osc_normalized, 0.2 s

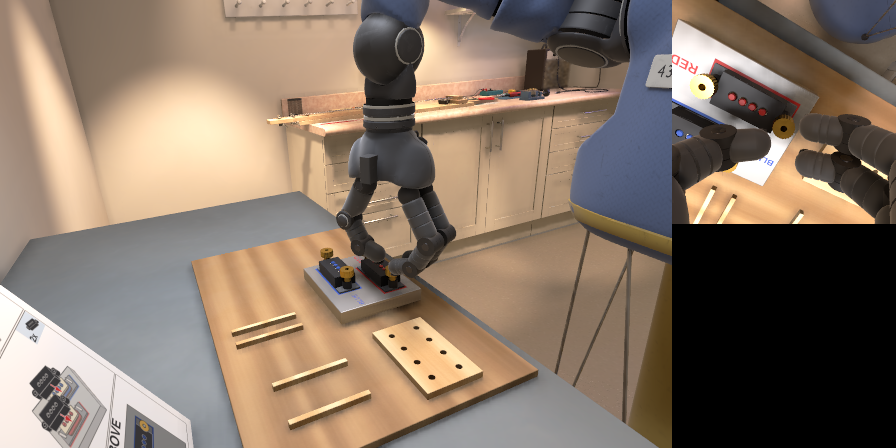R 526 -116 68, 1 -1 -100, -49 87 -1, 19, tips 0 -21 159, 15 20 160, -15 20 160. Camera 749 333 319, -30 -89 -36, -94 34 -6

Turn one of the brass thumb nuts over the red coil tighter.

[-0.007, -0.004, 0.130, 0.000, 0.000, 0.000, 0.42, 0.000, -0.056, 0.000, 0.000, 0.060, 0.000, 0.000, 0.058, -0.002]
